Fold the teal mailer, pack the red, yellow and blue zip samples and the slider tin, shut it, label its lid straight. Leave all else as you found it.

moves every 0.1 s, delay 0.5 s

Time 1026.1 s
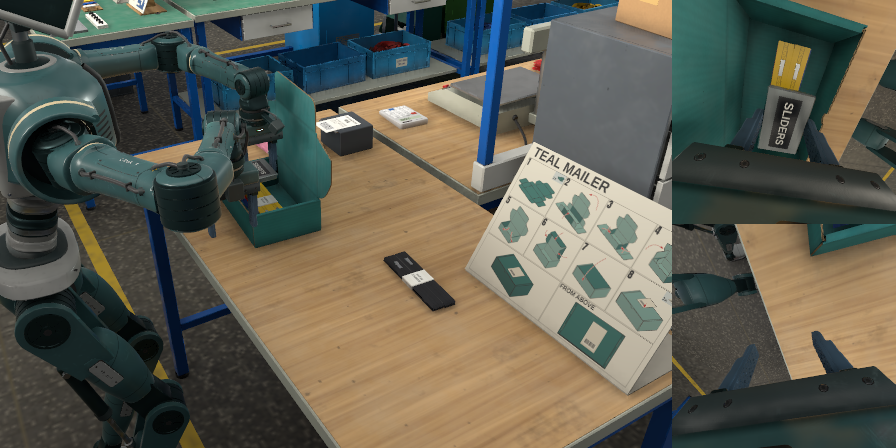C532 R446677530500600500589500545075e440618454 L451684604500600500411500455055e396626656

L500531500e500512499
R501500500 L500536500
L501529500
L500524500
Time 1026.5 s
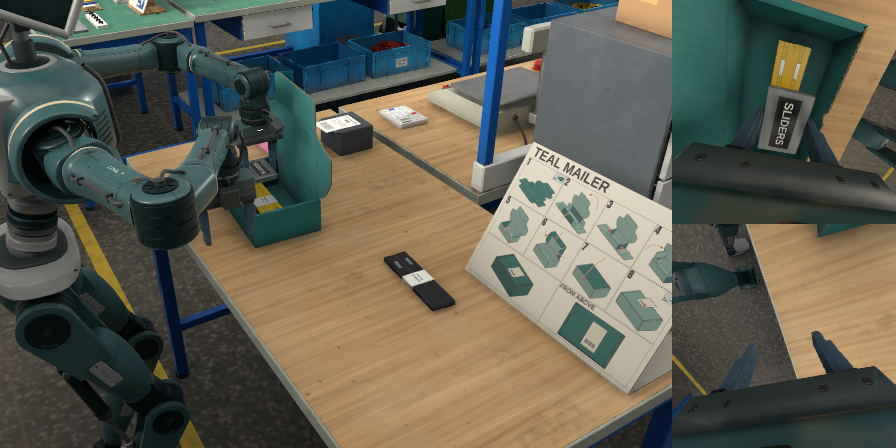C532 R445677527500600500589500546075e439619453 L451684604500600500411500455055e395626656

L500518501
L500510501
L500503500
hold
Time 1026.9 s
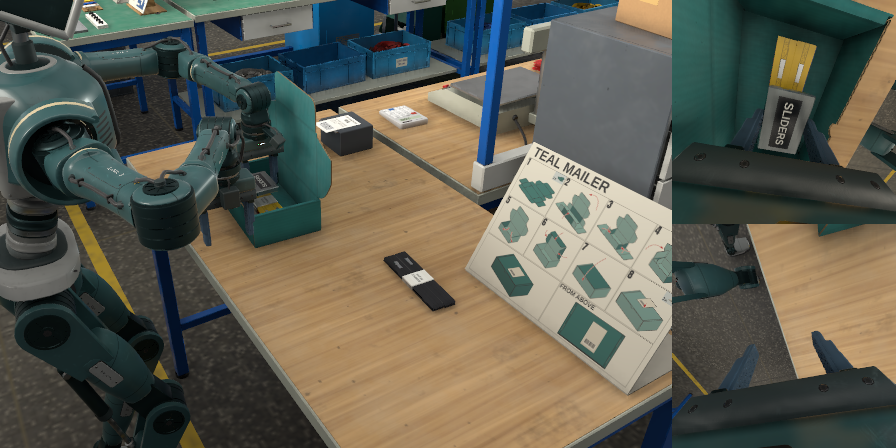C532 R445677527500600500589500545075e439619453 L451695604500600500411500455055e396632655

hold
L500500500500500500520
hold
hold
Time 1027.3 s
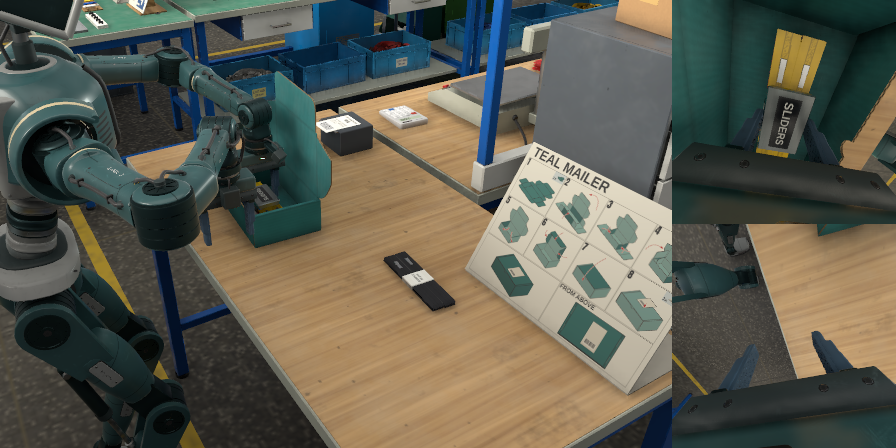C532 R445677527500600500589500545075e439619453 L451702604500600500411500455055e395635655

hold
hold
hold
L500499500
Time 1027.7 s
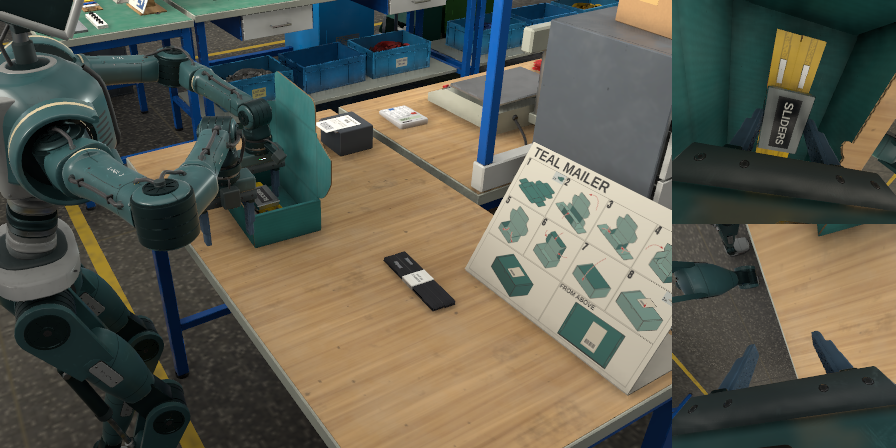C532 R445677527500600500589500545075e439619453 L451702604500600500411500455066e395635654

L500493500
L500485500
L500475500
L500469500
L499467500
L499469499
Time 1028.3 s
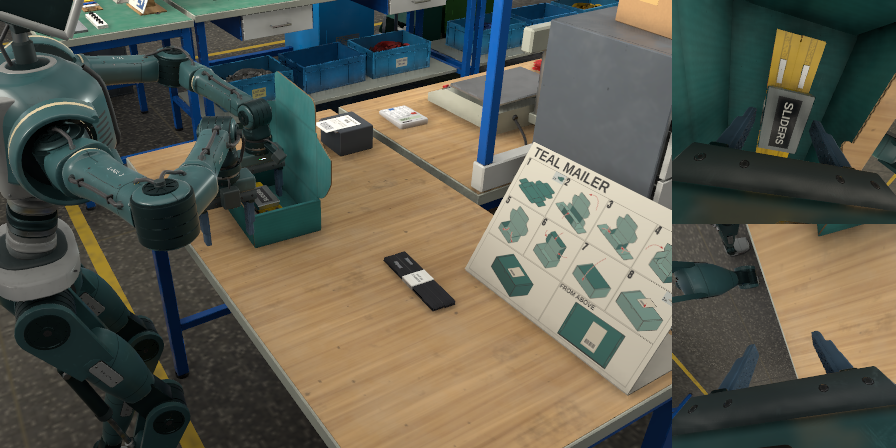C532 R445677527500600500589500545075e439619453 L450701604500600500411500455075e395634655

L500481499e500486501
Re500496500 L500493500e500493500
L500500500
hold
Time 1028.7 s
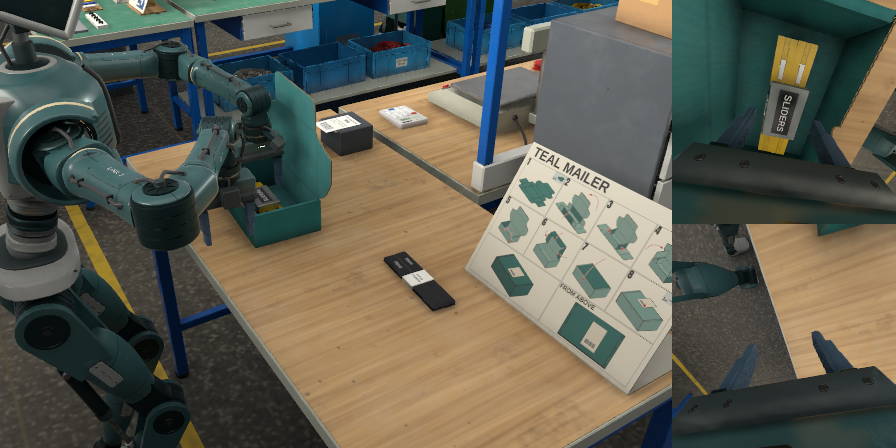C532 R445677527500600500589500545075e439619453 L451690604500600500411500455075e395629656

hold
hold
R510489515500503500495 L481498508500499500465
R521479530500505500500 L461496516500497500500
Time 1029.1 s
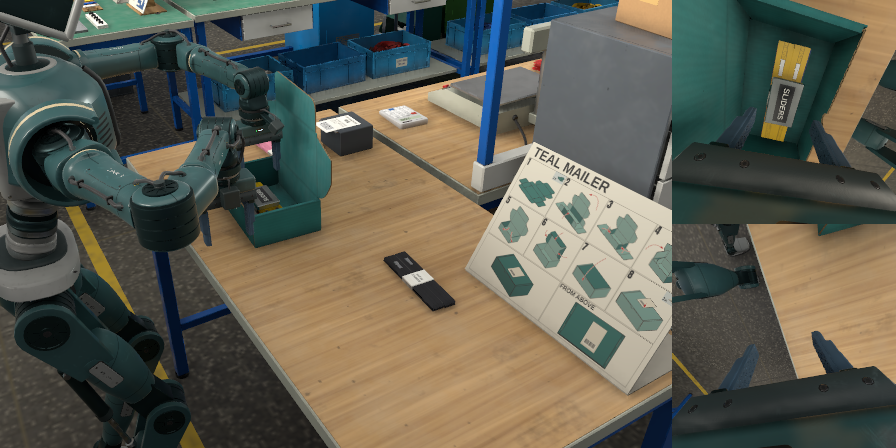C532 R445677527500600500589500545075e439618453 L450684604500600501411500455075e395625656

R525474538500506500500 L452495521499497500500
R525475537500507500500 L453497520499497500500
R525476535500507499500e520483537 L464505514
R525475536500507499500e517481537 L476514510500500501500
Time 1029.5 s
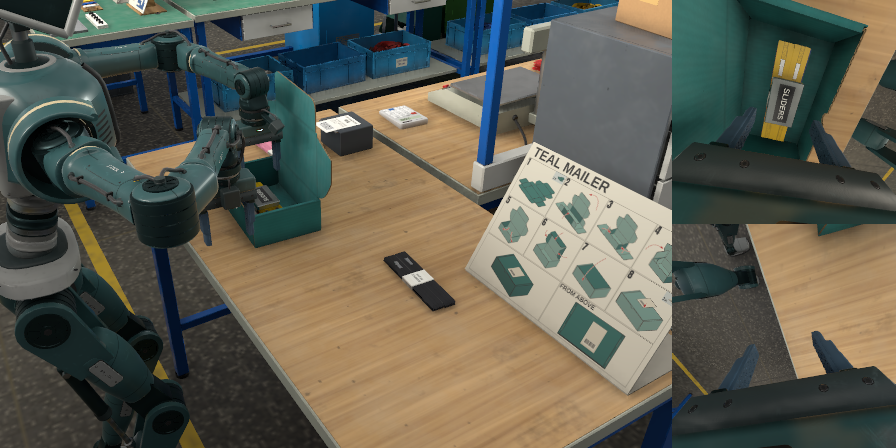C532 R446677527500600500589500545075e441617455 L450684604500600501411500455075e394626658

R525475537500507500500e514482537 L488523506501502501500
R526475537500507500500 L495529502500502501500
R525476536500506500500 L500532500500502501500e501513498
R526476536501505499500 L501530500500503500500e501510498
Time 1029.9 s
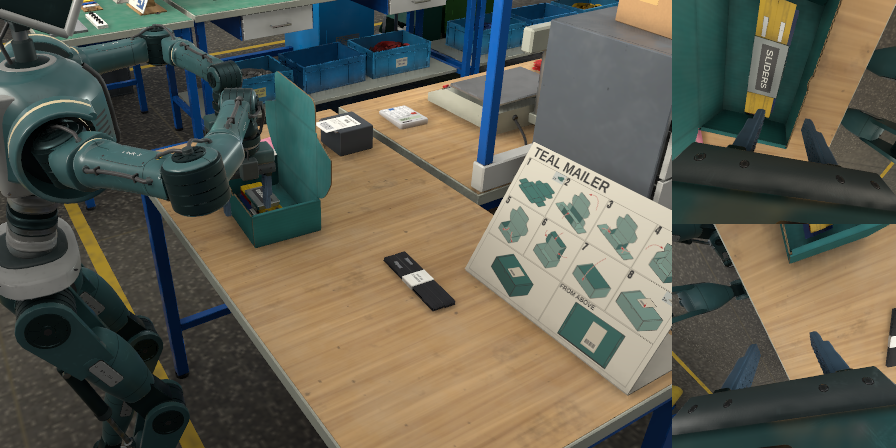C532 R456666543499600500593501536070e451610471 L431682613501600500413501451043e381626671

R529479534501499499500 L500518500e500507499
R533483533500493500500
R537486532500488500500
R536490530501486499500
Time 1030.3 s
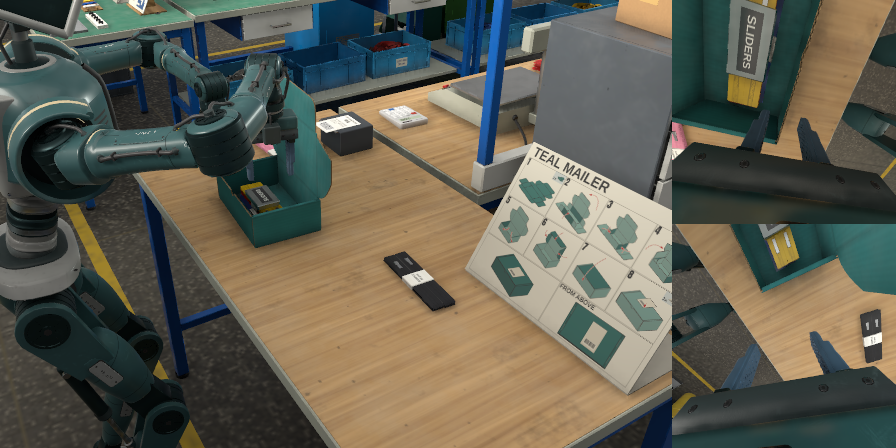C532 R467655558499600499596501527070e457603487 L426692614500600500412500453040e379631672

R525493529500487499500 L500500500
R511496531500491499500 L500500500
R497499531e496498531
R489501531e494496527
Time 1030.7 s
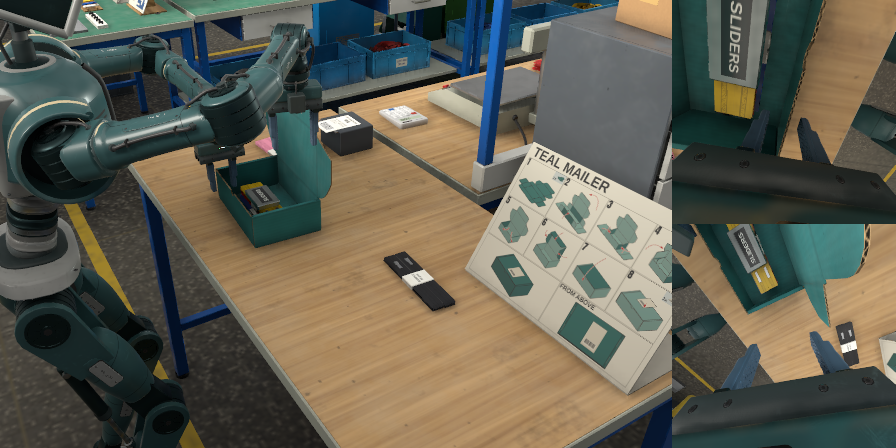C532 R480646573499600500595501531070e459600505 L426699614500600500411500455040e379633672

R485500531
R484500531
R484501532500499500500
R485501529
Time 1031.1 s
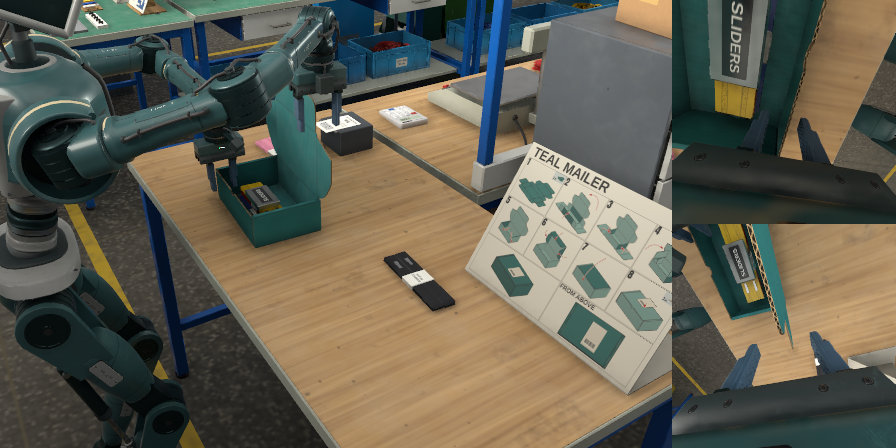C532 R488643586499600500589501545070e458600521 L426699614500600500411500455040e379633672

R490501518
hold
R501500500
hold
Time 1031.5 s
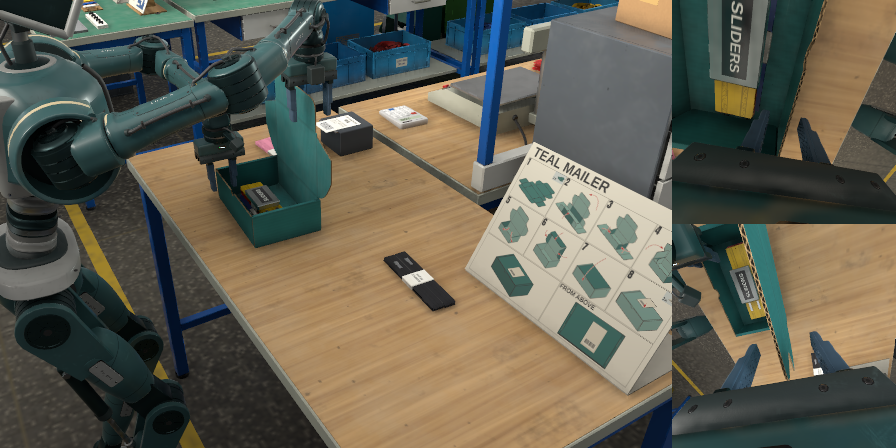C532 R482643599500600500589500545070e454600532 L426699614500600500411500455040e379633672

hold
hold
hold
R500500500500500500460 L500500500500500500460
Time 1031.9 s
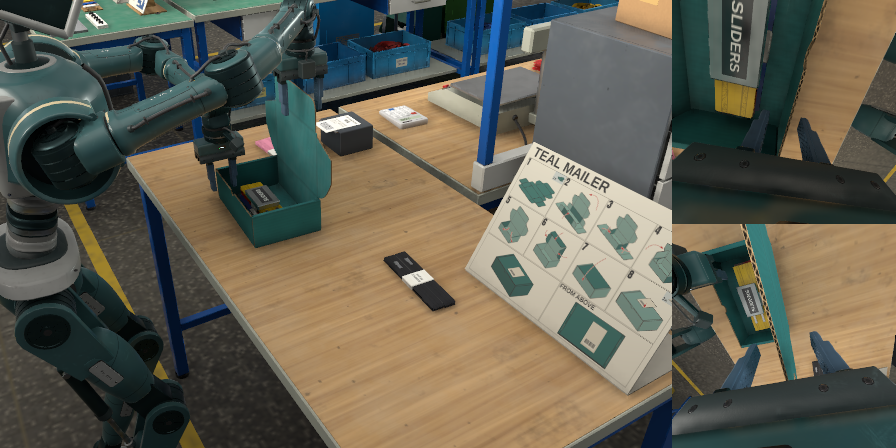C532 R478644606500600499589500546070e453601537 L426699614500600500411500455040e379633672

R500500500500500500460
R500500500500500500460
R500500500500500500460
R500500500500500500460
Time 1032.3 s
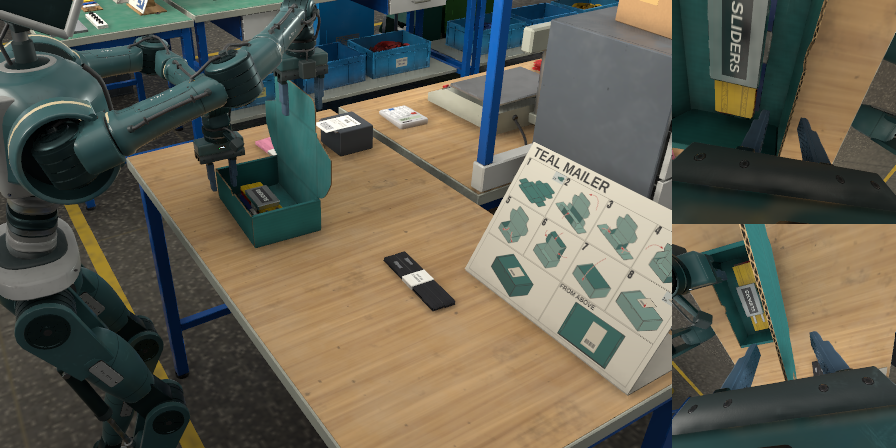C532 R479644606500600500589500546070e453601537 L426699614500600500411500455040e379633672

R500500500500500500460
hold
hold
hold
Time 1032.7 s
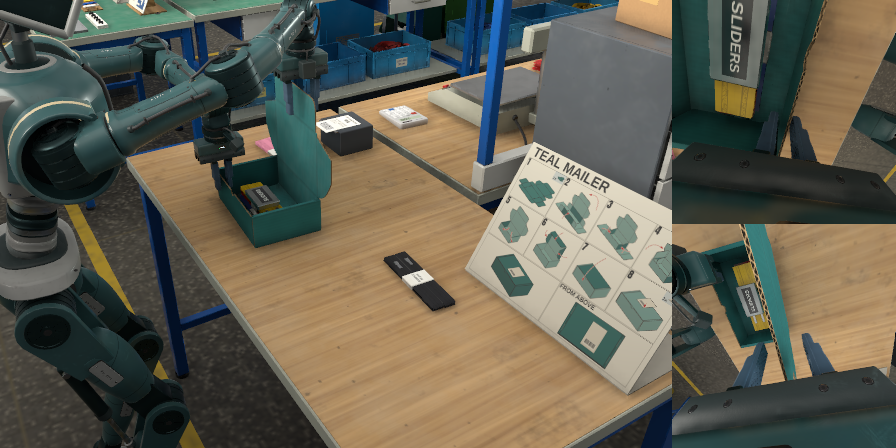C532 R479644606500600500589500546041e453601537 L426699614500600500411500455009e378633672

hold
hold
hold
R498500499505500490500 L500502500
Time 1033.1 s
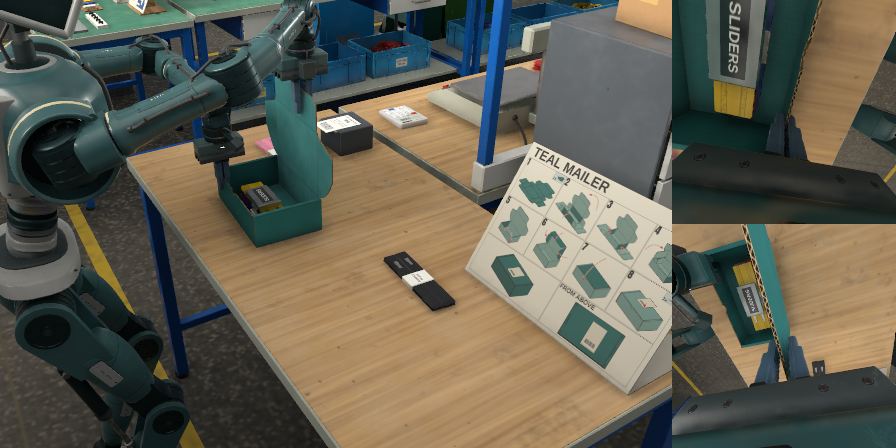C532 R479644606500600500589500546005e453601537 L426699614500600500411500455003e378633672

R496501497510500481500e508486464 L500503500
R495502496512500477500 L500505500
R497502497512500477500 L500506500
R498503498512500477500
R498504498512500476500
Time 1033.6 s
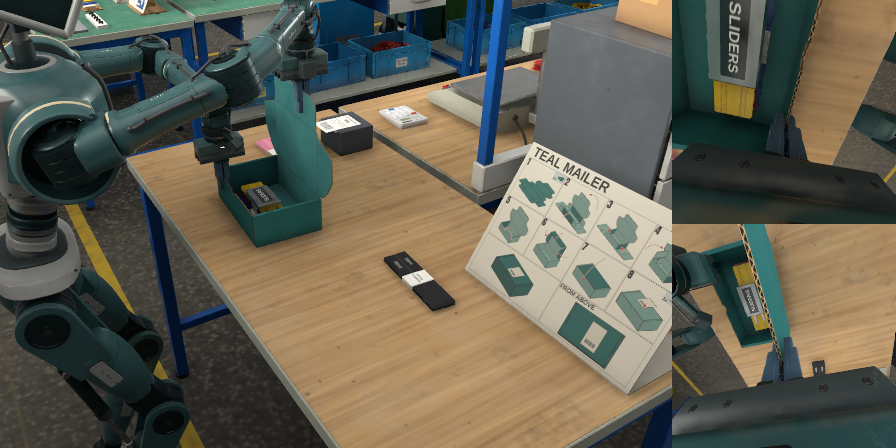C532 R478644606505600502589495545003e454600534 L426699614500600500411500455003e379633672

R499504498512500476500
R499505498512500477500
R500506498512500477500
R500506498511499477500e500500500
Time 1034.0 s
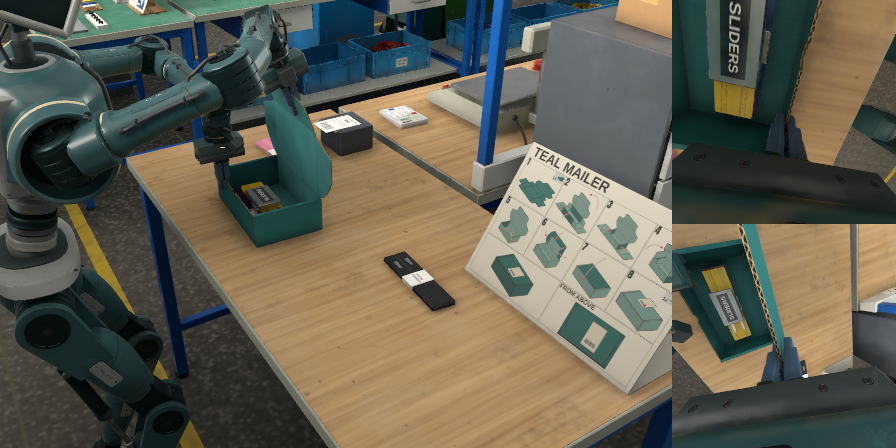C532 R476644605537591519581458541003e456595520 L426699614500600500411500455003e379633672

R500506498511499477500
R500506499511500478500
R501507499512500477500
R501507499512500477500
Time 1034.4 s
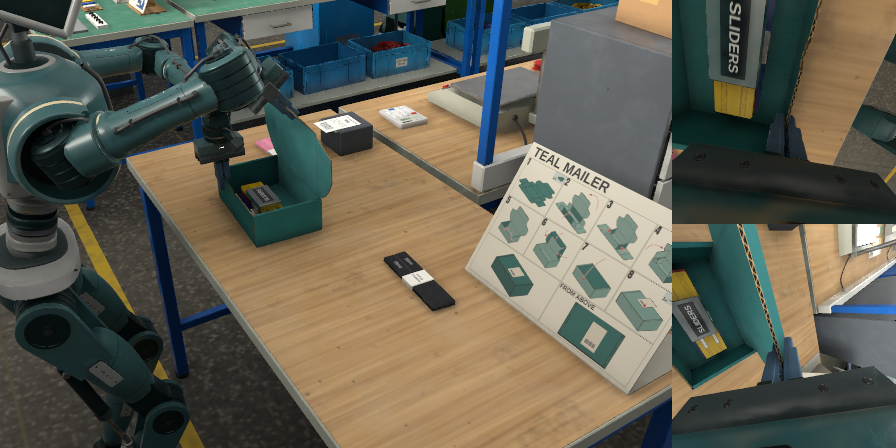C532 R474645604565568533561427531003e456594515 L426699614500600500411500455003e379633672

R501507500511500477500
R502507500511500478500
R502506500511500478500
R502506501511500478500e502534518
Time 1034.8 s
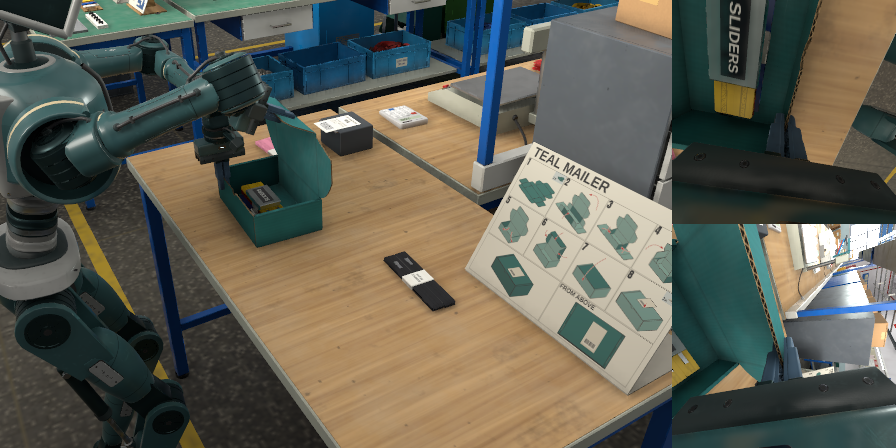C532 R473648603583536542533407516003e457597519 L426699614501600500411500455003e379633672

R503506501512500477500e503542512
R503506501512500477500e502546508
R503506501512500477500e500545506 Le500502499
R503506501511500479500e497542505
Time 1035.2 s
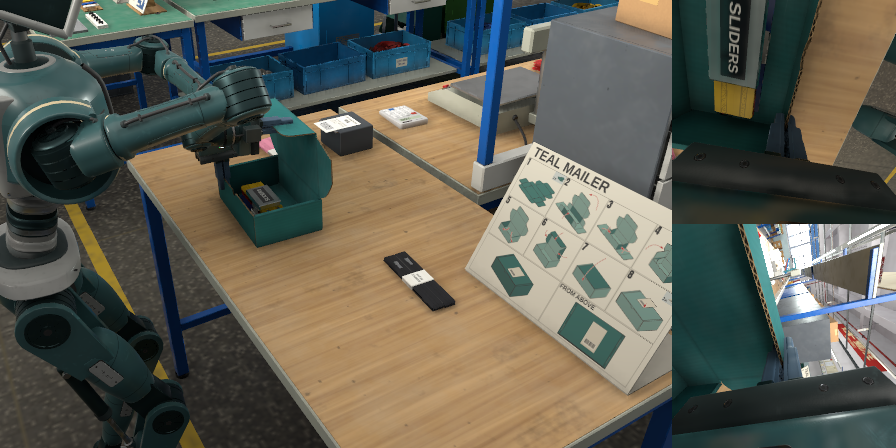C532 R472650603589499545499400500003e458607528 L426699614501600500411500455003e379633672

R502504500508500486500e497526504
Re499511500
hold
hold
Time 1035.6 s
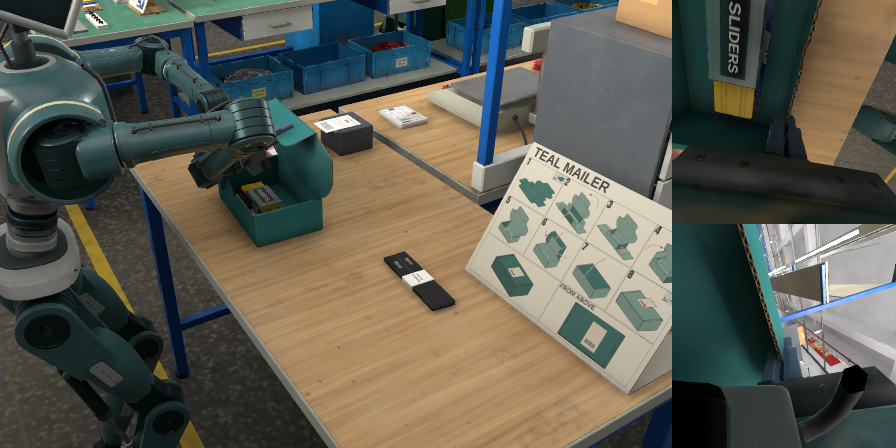C532 R473652603583463543467407483003e458625532 L426699614500600500411500455003e379633672

R501499499495501509540e504498487
R500497499490501519540e507499474
R499495499489500523540e507499470
R499495500489500523540e506491476
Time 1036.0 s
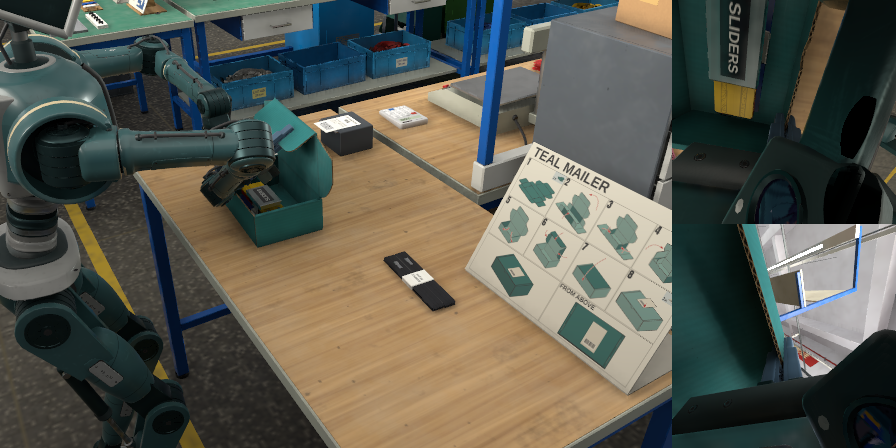C532 R473653603577451540456413477003e458631532 L427699614501600500411500455003e379633672

R500494500488500523540e504484482
R501495498489500521538e504482482
R507497484493499513500e503487472
R515498468e503490458
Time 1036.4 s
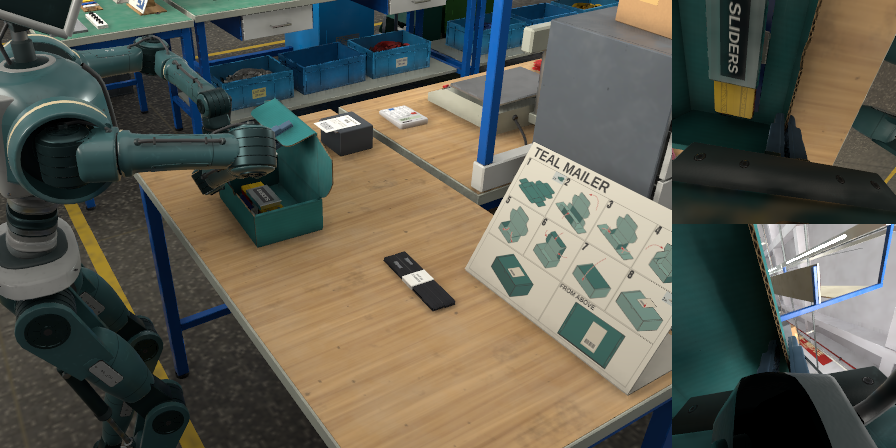C532 R473652603586473543476404488023e460631524 L427699614501600500411501455003e379633672

R519500460500500501500e500493451
R519500460e496495452
R519500460e493494449
R517499462e490494452
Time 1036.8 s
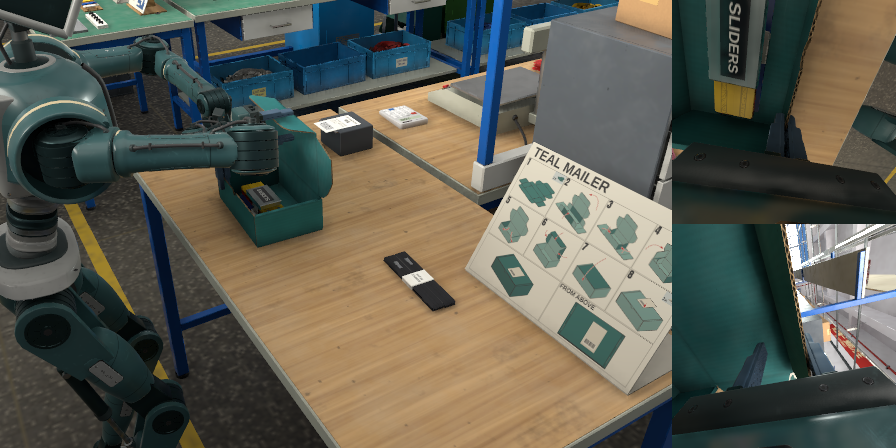C532 R474650600589505545504400502059e462624514 L427699614501600500411501455003e379633672

R511499476
R504501492
R501501500
hold
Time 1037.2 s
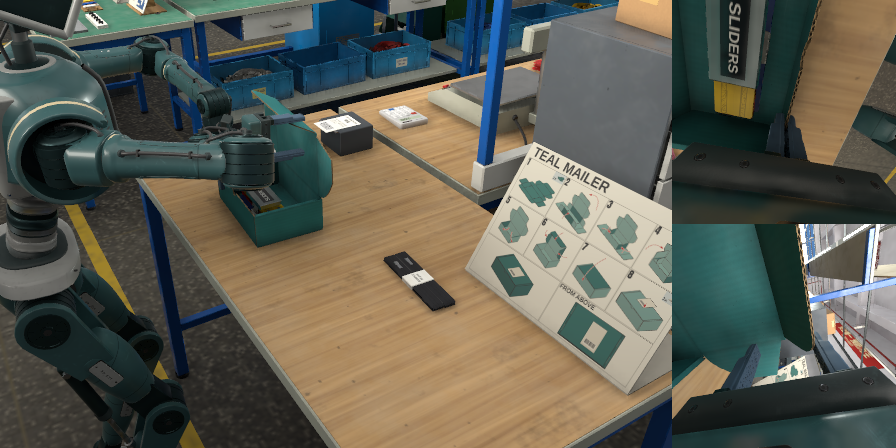C532 R482650583589506546505400503070e461622493 L427699614501600500411500455003e378633672

R502501499500500502475 L499505501500500501540
R504502496499496510500 L499502501500500501540
R505502492498492519500 L499495500500500501540
R504502488499491524500 L500474500500500500532
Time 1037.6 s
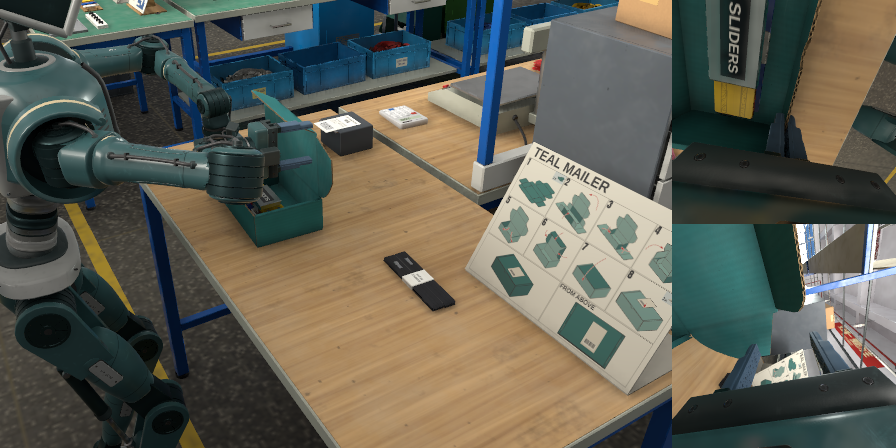C532 R484649577589505546505400502070e459621485 L427699614501600500411501455003e379633672

R503503487499491526500 L501458504499500499500
R504504489498490526500 L502457515495500497500
R504504489498490526500 L502462525491500495500
R503504490499491524500 L502469532489500494500
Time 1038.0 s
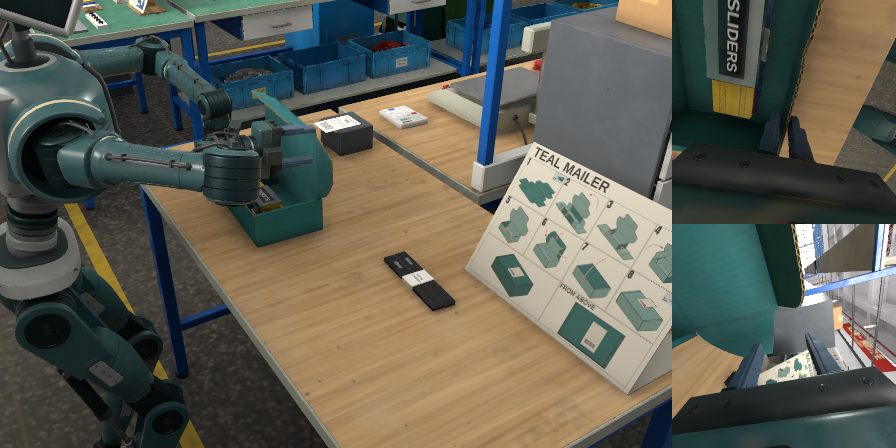C532 R486650575585519550519402505050e456618478 L426698614499600500411499455022e379633672

R503503490499491523500 L501473534488500494500
R504503491499492522500 L501476534488500494500
R503503491499492521500 L502476534488500494500
R503503491498492522500e501505500 L503475535487500493500e467497510
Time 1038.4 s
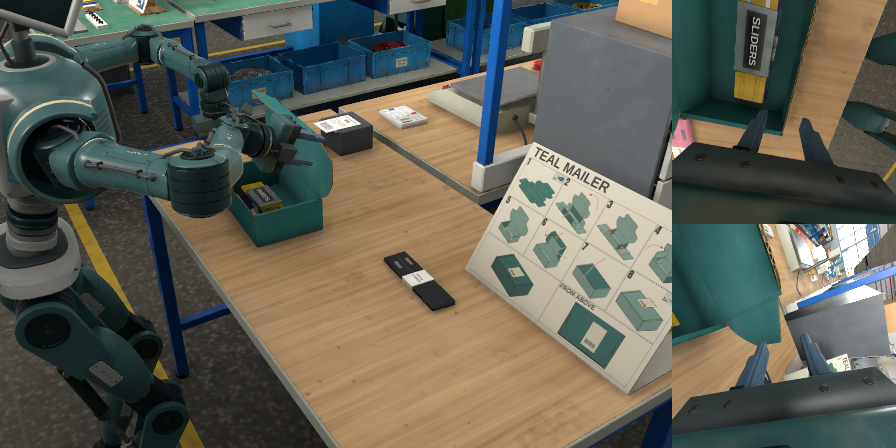C532 R488651570564548560552416511045e447613463 L427682620504600493411500454045e371626677

R503504491498491524500e506509505 L506475536486500492500e472498509
R504505495499489526500 L513475538485500491500e478501505
R508504505499489525500 L523480537484501490500
R511504513499489525500 L531484535483501489500
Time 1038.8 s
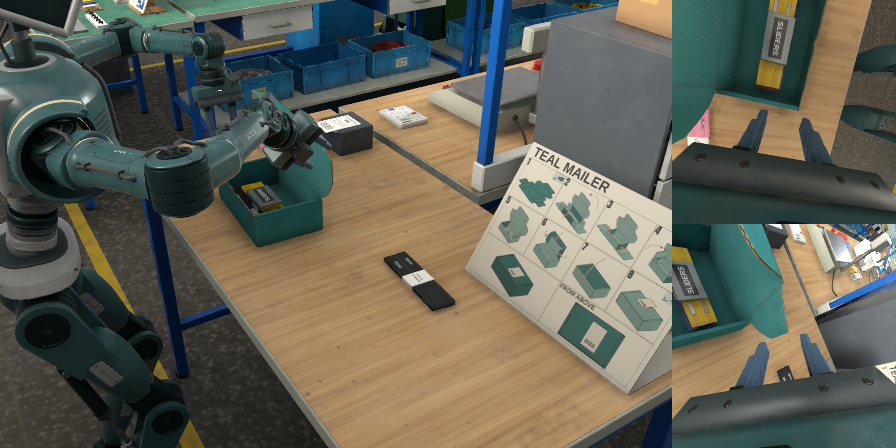C532 R489652565539565566574436520045e443609459 L428671635512596476411500454045e355625684

R511506518499490524500 L536489530483500489500
R510508519499491522500 L536494521486500490500
R504512520500494515500 L530505505492500494500
R498517521500497509500 L523516491497500497500
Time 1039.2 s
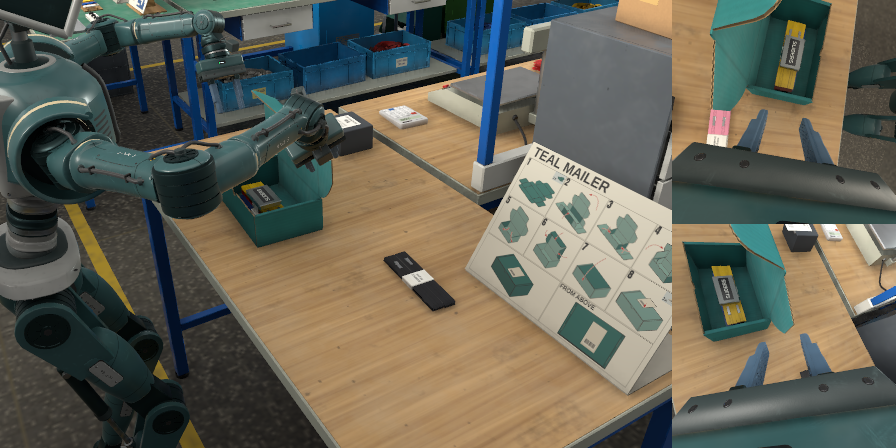C532 R492653564504574567588466532045e448612465 L433660650524586455411501455045e347626687

R494521521 L517521482e511508495
R491523521 L513524479e509507496
R490524521 L511524479
R491521519e503504511 L510522481
